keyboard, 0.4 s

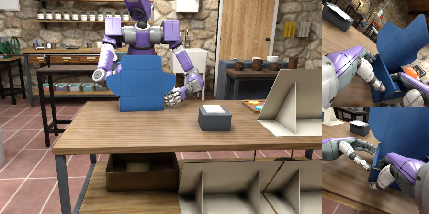R -17 394 1434, 33 94 0, 3 -1 -100, 34, tips 15 23 124, 21 72 125, 4 71 125, -12 71 121. L 24 362 1379, -96 24 -15, -15 -1 99, 90, tips 14 6 125, 21 -100 125, 4 -99 125, -12 -100 121. Base. Camera 416, 0 29 96, 100 -1 0

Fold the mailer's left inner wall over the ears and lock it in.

R> a5 r1 s1 x1 index 0 -1 0 L> d9 r13 s2 i13 e4 x9 thumb 0 -1 -1
